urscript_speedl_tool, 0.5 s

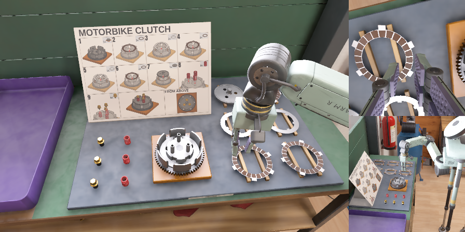R 178 492 364, 0 100 -1, -99 0 12, 22. Camera 590, 0 72 69, 100 0 0

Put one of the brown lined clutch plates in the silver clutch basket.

speedl(in_tool([-0.009, 0.004, 0.035, 0.00, 0.00, 0.00]), a=5)
rq_move(209)
